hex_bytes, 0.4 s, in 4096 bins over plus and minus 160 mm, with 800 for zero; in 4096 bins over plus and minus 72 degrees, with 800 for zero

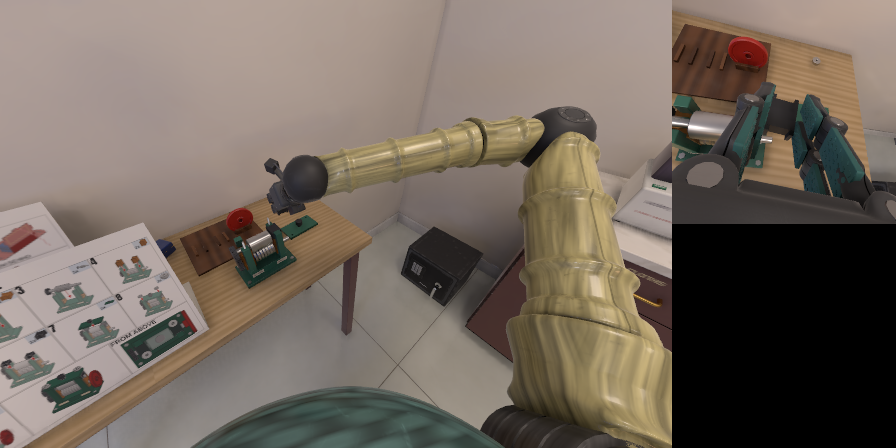R -155 356 516, -43 65 63, 83 0 56, 29. Camera 1360, 0 65 76, 100 0 0

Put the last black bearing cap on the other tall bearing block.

7ED38478284D7FB7B8D57
